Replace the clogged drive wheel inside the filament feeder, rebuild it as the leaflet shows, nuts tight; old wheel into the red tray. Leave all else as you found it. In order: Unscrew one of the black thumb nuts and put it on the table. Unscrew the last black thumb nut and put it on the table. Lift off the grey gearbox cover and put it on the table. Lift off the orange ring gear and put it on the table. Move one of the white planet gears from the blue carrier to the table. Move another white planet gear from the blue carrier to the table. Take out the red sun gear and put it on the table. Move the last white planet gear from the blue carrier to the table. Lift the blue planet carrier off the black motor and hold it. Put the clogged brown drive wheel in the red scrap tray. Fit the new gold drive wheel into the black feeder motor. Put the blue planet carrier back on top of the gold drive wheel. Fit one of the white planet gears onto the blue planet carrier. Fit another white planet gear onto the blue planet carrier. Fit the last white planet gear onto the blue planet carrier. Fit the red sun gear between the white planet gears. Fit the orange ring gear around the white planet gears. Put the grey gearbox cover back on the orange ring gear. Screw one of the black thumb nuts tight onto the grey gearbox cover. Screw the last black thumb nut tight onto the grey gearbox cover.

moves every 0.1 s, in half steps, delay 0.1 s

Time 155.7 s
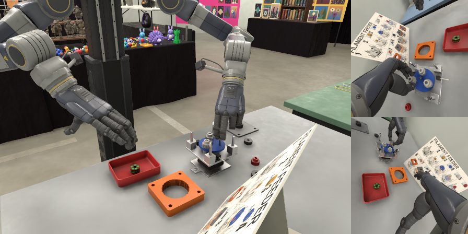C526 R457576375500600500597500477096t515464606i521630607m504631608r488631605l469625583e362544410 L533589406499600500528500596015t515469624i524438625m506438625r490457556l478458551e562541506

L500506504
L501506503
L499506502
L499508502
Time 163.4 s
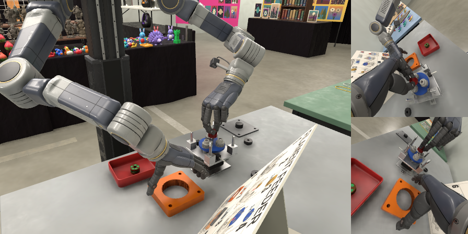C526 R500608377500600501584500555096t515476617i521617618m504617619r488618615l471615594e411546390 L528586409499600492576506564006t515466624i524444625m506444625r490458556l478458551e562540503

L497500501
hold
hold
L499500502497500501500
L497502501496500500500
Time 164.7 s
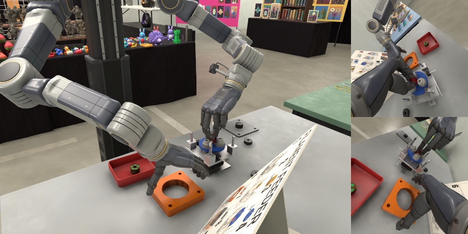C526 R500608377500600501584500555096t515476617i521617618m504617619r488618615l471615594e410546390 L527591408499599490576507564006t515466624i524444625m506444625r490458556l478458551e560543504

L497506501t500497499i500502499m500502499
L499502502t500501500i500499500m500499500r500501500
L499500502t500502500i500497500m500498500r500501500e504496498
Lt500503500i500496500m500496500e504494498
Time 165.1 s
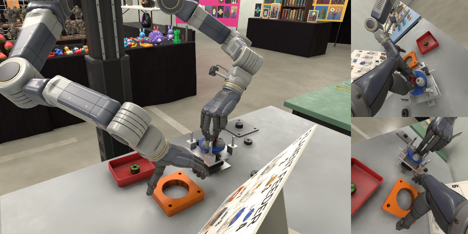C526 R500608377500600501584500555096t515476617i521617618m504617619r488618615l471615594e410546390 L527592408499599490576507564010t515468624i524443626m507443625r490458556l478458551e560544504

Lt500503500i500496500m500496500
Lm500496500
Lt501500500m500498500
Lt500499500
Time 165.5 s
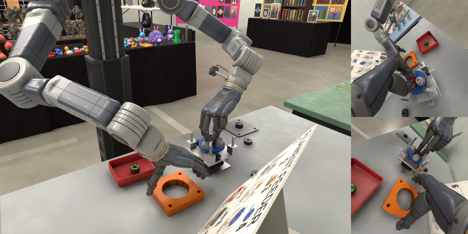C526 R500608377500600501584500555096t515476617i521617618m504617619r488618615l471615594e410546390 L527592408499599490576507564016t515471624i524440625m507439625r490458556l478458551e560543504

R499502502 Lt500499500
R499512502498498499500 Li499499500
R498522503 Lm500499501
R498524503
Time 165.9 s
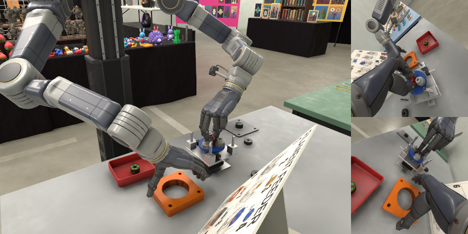C526 R500611377500600500583500555096t515476617i521617618m504617619r488618615l471615594e411547391 L527592408499599490576507564015t515470624i524439625m506439625r490458556l478458551e560543504

R497520501t500503501i500494504m500496503r500496503l500497502 Li500499500
R497514501t500505502i500493504m500495503r500495503l500497503 Lm500498501
Ri500492504m500495503r500495503l500496504
R499502502i500492504m500495503r500495503l500494505
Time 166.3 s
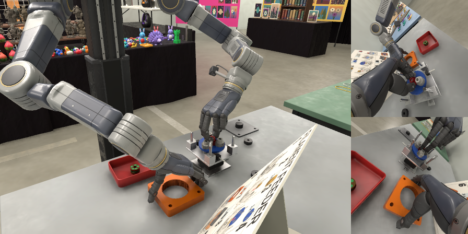C526 R500614377500600500583500555096t515480619i521611621m504613622r488613618l471612597e412548392 L527592408499599490576507564016t515470624i524439625m506439626r490458556l478458551e560543504

Ri500498501m500495503r500495503l501496503 Lm500499500
Rt500501501m500495503r500495503l501493504
Rt500497499m500495502r500495502l500494504 Lm500499500
Rm500495501r500495501
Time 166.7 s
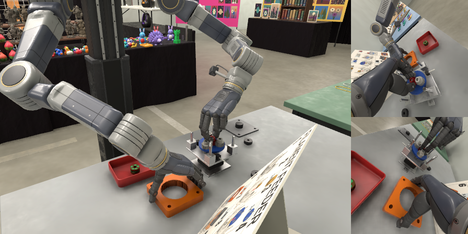C526 R500614377501600500583499555096t515480619i521609623m504607625r488607621l472604602e412548392 L527592409499599490576507564016t515470624i524439625m506439625r490458556l478458551e560543504

Rm500495500r500495500l500499501
Rt500500499m500495500r500495500l500498501 Li501500501
Rm500495500r500495500l501497502
Rm500499500r500495500
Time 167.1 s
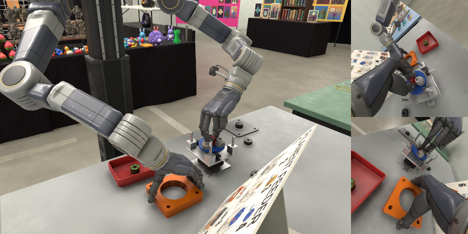C526 R500614377501600500583499555096t515478617i521607624m504602625r488601621l472601604e412548392 L527592409499599490576507564016t515470624i524438626m506439625r490458556l478458551e560543504

Rt500509503i500496501r500499500 Li500500499
Rt499510504i500495502r500499500
Rt499510504m500499501
Rt499509503i500495502m500497501r500497501
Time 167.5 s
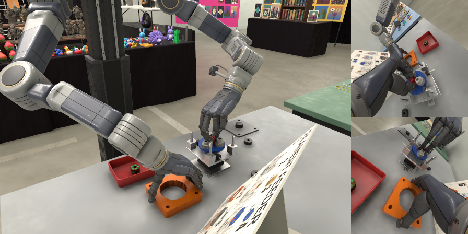C526 R500614377500600500583500555096t516481619i521607624m504603625r488602621l473598606e412548392 L527592408499599490576507564016t515470624i524439625m506439625r490458556l478458551e560543504

Ri500493502m500495500r500495501
Rt498509502m500494500
hold
Rt498511503i500493502
Rt497512503i500492503m500494501
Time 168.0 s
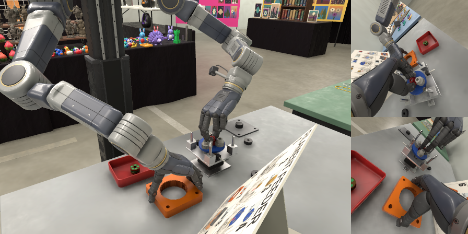C526 R500614376500600500583500555096t516482620i521606624m504603625r488602621l473598606e412548391 L527592408499599490576507564016t515470624i524438625m506439625r490458556l478458551e560543504

hold
Rt497514503i500491503m500493501r500494501
Rt497515503i500489503m500492501
Rt497515503i500487504m500491501
Rt497516503r501493502
Rt496517504i500487504 L499498502
R501500503t496519504i500486504m500491501 L499488502m501500500
R499494502 L501472503500498500500t500503500i499495500m501494500r500500502l500501501
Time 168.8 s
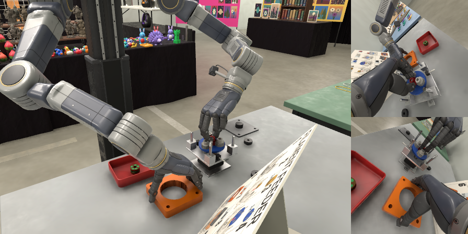C526 R500614377500600500583500555096t516482620i521606624m504602626r488602622l473598606e412548391 L527591409499599490576507564016t515470624i524438625m507438625r490458556l478458551e561543504

R499484502t496522504i500485504m500491501r500494501 L507454516504492500500t500509500i499489500m500487500r500499504l500501503
R500466504 L518444533509484500500m499490500r500501504l501502506
R501438507t497523504i500484504m501489500e489476482 L532454557512478500500r500501503l501501504e517470551
R504416509e491466476 L543472578512476500500r500503504e511476570
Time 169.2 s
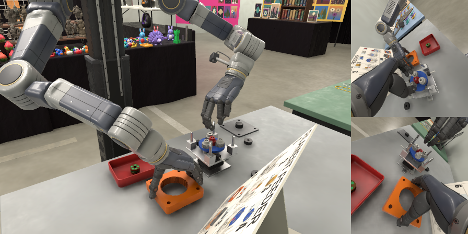C526 R500607377500600500583500555096t515483621i521606624m504603626r488603622l473598606e410546390 L532581416500600495569504573035t515478624i523428625m506427625r490459560l478460556e564538511

R510404515t497525503i500482504m500488500r501492501e497464477 L550486586509476500500l500500502
R517402523t496525503i500480505m500486501r501491502e503464479 L550498586504476500500r500501503
R526408535e514466480 L550506586503474499500
R535420548t495525503i500478505m500484501e525468484 L550510586502476501500r500499501l500500502
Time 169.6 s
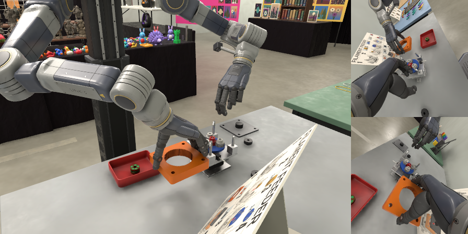C526 R504586382500600500583500555096t516485622i521608623m504605625r488605621l473598606e410538385 L543580435500600499553501585036t515479624i523427625m506427625r490461564l478460557e560537532

R546442561t495526503i500476506e538474490 L548514585500476500500r500499501
R556464571e549484495 L548520585500476500500r500499501
R559482578e556492502 L547530582500476500500r500499502
R560492576e558494508 L545540579502476501500l501501501
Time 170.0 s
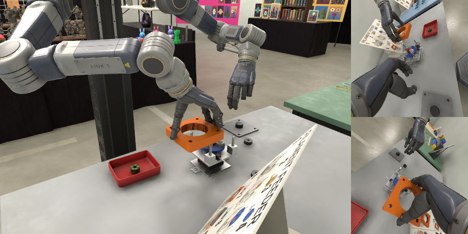C526 R516577397500600500583500555096t515483621i521607624m504604625r488604622l473598606e420534384 L554585453500600499537501593036t515479624i523427625m506427625r490460565l478460559e547540551

R554500570e554496510 L540552571503476499500r500500501
R544506560e547498511 L533564560501476498500
R526514535 L523568541500478500500e456520521
R510520515t496526503m501485501 L511566525500482500500e488494514
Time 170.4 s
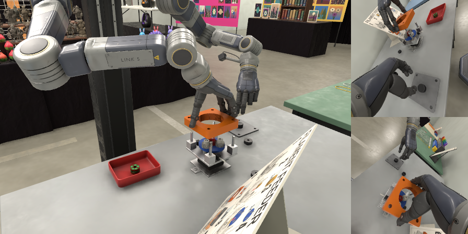C526 R526579409500600500583500555096t515483621i521607624m504604625r488604622l473598606e430533386 L562599466499600499519501598036t515479624i523427625m506427625r490460566l479461560e535544560

R500516504 L503552511501486498500e506482510
L501534505501490498500e507488504
L499516502e509490500
R497498501 L497504501e512488500
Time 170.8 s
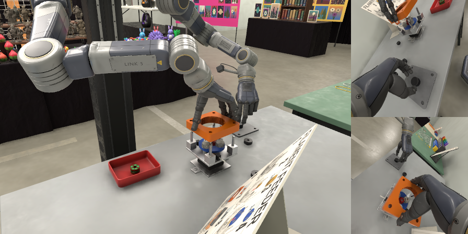C526 R527581410500600500583500555096t515484621i521607624m505604626r488604622l473598606e430534386 L563607468500600499512501599036t515479624i523427625m506427625r490460566l479461560e536541562

hold
Rt495525503i499476505m500484501r500490502 L497498501
hold
hold
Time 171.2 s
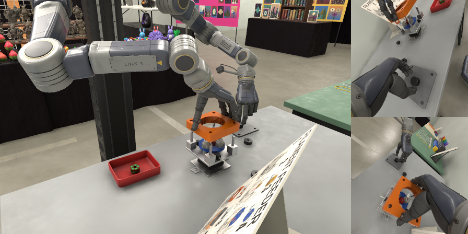C526 R527581410500600500583500555096t515484621i521606624m504604626r488604622l473598606e430535386 L563608468500600499512501599036t515479624i523427625m506427625r490460566l479461560e536540562

hold
Rt495524503
hold
hold
R496498500
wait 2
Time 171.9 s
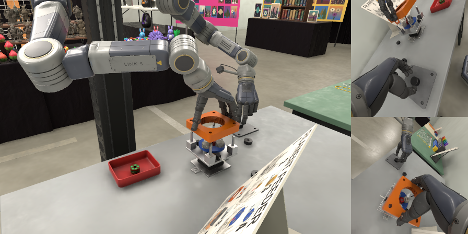C526 R527581410500600500583500555096t515483621i521606624m504604626r488604622l473598606e429535386 L563608468500600499512501599036t515479624i523427625m506427625r490460566l479461560e536540562

hold
R501500503498500503500
R504502505496498507500
R502504504
R499506502
